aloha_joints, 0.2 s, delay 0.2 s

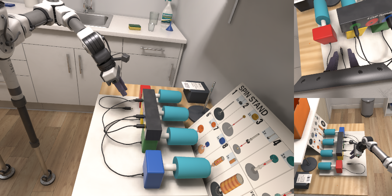R joints -93 96 92 141 117 68 115, 641 138 131, 53 9 -85, 17 -99 1, 30. Torso joints 600. Camera 756 -500 553, -2 82 -57, 99 11 13
[-1.624, 1.669, 1.607, 2.458, 2.038, 1.188, 2.016, 0.27, 0.600]

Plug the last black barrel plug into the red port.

[-1.628, 1.571, 1.803, 2.408, 2.248, 1.124, 2.021, 0.27, 0.598]
